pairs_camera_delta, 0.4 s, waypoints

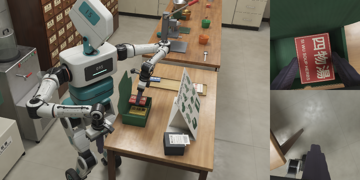R -179 313 1444, -2 82 57, -74 37 -56, 0. L 25 61 1867, -19 78 60, 23 -56 80, 79. Base. Camera 2033, 2 -82 -58

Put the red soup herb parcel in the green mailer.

R: position x=+0 y=+0 z=+0 rotation rx=+0.1 ry=-0.1 rz=+0.1 | L: position x=-2 y=+60 z=+43 rotation rx=+0.1 ry=-0.1 rz=+0.1 grip=-10 | base forward=+0 left=+0 turn_left=+0.0
